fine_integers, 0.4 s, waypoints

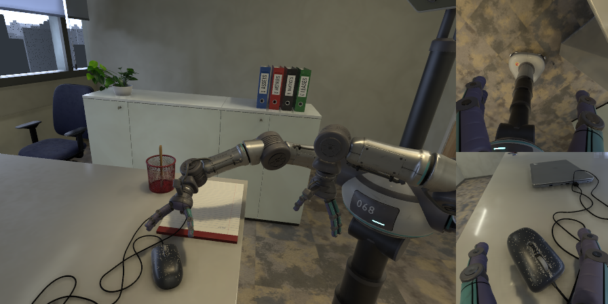R 560 -239 78, 72 59 -36, 63 -78 -1, 83, tips 0 -50 96, 8 49 97, -8 49 97. L 324 -35 136, 0 0 -100, 0 -100 0, 83, tips 0 50 96, 8 -49 97, -8 -49 97. Camera 776 201 469, -59 -71 -38, -78 62 6
56023,-23875,7812,-21806,-7655,-14956,8320,0,-4986,9609,760,4903,9685,-760,4902,9685,32388,-3497,13555,31414,2,8,8320,0,5004,9598,760,-4933,9671,-760,-4933,9671

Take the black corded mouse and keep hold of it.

56971,-23261,5592,-21932,-7672,-14975,8320,0,-4982,9610,760,4898,9687,-760,4898,9687,32388,-3496,13550,31413,-2,9,8320,0,5004,9598,760,-4933,9671,-760,-4933,9671
